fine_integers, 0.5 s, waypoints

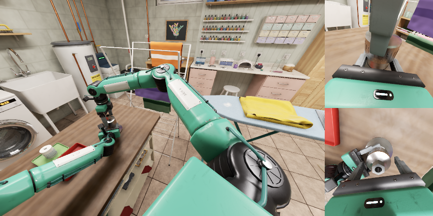R 729 -191 112, -1 1 -100, 79 -62 -1, 92. L 733 -193 43, 87 -45 -21, -46 -89 0, 61. Base. Camera 119 -64 572, 57 -58 -58, -71 -71 0
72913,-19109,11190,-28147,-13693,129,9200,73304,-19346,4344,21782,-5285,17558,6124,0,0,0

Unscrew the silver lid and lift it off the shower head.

72984,-19080,9689,-28160,-13697,93,9200,73260,-19307,4389,21769,-5274,17574,4840,9,2,-6
